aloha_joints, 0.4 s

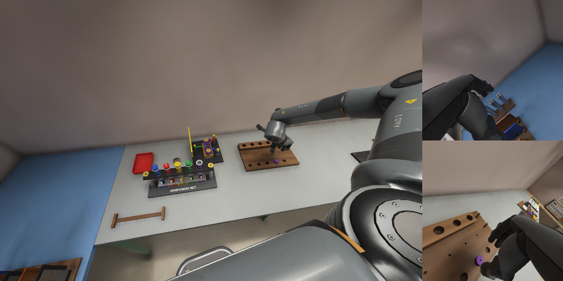R joints 85 82 -123 92 -118 61 -57, 476 -501 123, -2 -4 -100, 17 -98 4, 40, tips 17 18 124, 26 75 125, 6 75 125, -13 40 67. L joints 35 142 -62 111 -91 52 -101, 346 602 357, 0 1 -100, -23 -97 -1, 96, tips 17 13 122, 29 -106 123, 6 -107 125, -18 -107 121. Torso joints 727. Base. Head -17 48. Camera 125 -24 721, 64 -20 -74, -30 -95 0
[0.611, 2.473, -1.084, 1.945, -1.595, 0.904, -1.756, 1.00, 0.017, 0.013, 0.122, 0.029, -0.106, 0.123, 0.006, -0.107, 0.125, -0.018, -0.107, 0.121, 1.491, 1.427, -2.153, 1.599, -2.064, 1.065, -0.999, 0.42, 0.017, 0.018, 0.124, 0.026, 0.075, 0.125, 0.006, 0.075, 0.125, -0.013, 0.040, 0.067, 0.727, 0.000, 0.000, 0.000, -0.302, 0.834]

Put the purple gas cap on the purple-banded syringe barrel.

[0.611, 2.473, -1.085, 1.945, -1.596, 0.903, -1.756, 1.00, 0.017, 0.013, 0.122, 0.029, -0.106, 0.123, 0.006, -0.107, 0.125, -0.018, -0.107, 0.121, 1.360, 1.334, -2.148, 1.476, -2.067, 0.999, -0.906, 0.42, 0.017, 0.018, 0.124, 0.026, 0.075, 0.125, 0.006, 0.075, 0.125, -0.013, 0.040, 0.066, 0.727, 0.000, 0.000, 0.000, -0.302, 0.834]
